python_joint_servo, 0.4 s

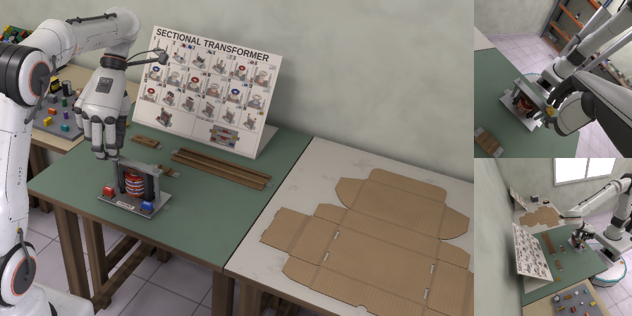R joints -4 21 85 -59 145 119, 498 8 132, 0 1 -100, -99 -12 0, 30, tips 21 41 176, 34 92 178, 9 93 178, -14 57 94, -31 55 84. Torso joints 357. Base. Camera -436 -604 899, 77 24 -58, 33 -94 5
arm.servo_j([-0.076, 0.361, 1.478, -1.035, 2.534, 2.079])
arm.gripper.move(0.030)
arm.move_thumb(0.021, 0.041, 0.176)
arm.move_index(0.034, 0.092, 0.178)
arm.move_middle(0.009, 0.093, 0.178)
arm.move_ring(-0.014, 0.057, 0.094)
arm.move_little(-0.031, 0.055, 0.084)
torso.move(0.357)
base.move(0.000, 0.000, 0.000)

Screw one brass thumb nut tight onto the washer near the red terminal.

arm.servo_j([-0.098, 0.356, 1.491, -1.067, 2.515, 2.019])
arm.gripper.move(0.031)
arm.move_thumb(0.021, 0.040, 0.176)
arm.move_little(-0.030, 0.055, 0.084)
